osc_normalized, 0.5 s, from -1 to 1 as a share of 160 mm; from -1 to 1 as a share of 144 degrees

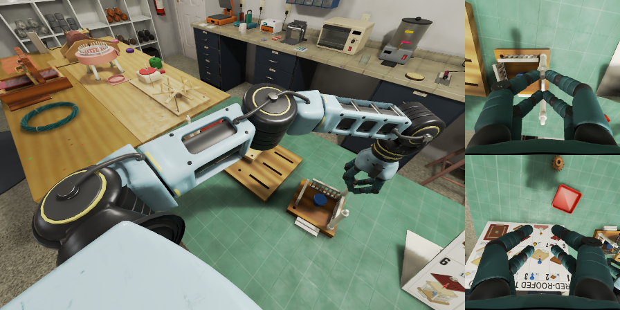R 378 -369 320, 0 0 -100, -17 99 0, 26, tips 19 -22 131, 19 21 131, -19 22 131, -19 -21 131. L 564 -11 147, 0 1 -100, 13 -99 -1, 4, tips 19 10 130, 19 -10 130, -19 -4 130, -19 6 130. Base. Camera 109 52 591, 49 46 -74, 68 -73 0

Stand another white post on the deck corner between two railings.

[0.000, 0.001, 0.000, 0.000, 0.000, 0.000, 0.53, 0.000, 0.000, 0.000, 0.000, 0.000, 0.000, 0.000, 0.000, 0.000, 0.000, 0.000, 0.000, 0.005, 0.001, -0.071, -0.002, 0.004, 0.000, 1.00, 0.000, 0.000, 0.000, 0.000, 0.000, 0.000, 0.000, 0.000, 0.000, 0.000, 0.000, 0.000, 0.000, 0.000, 0.000]
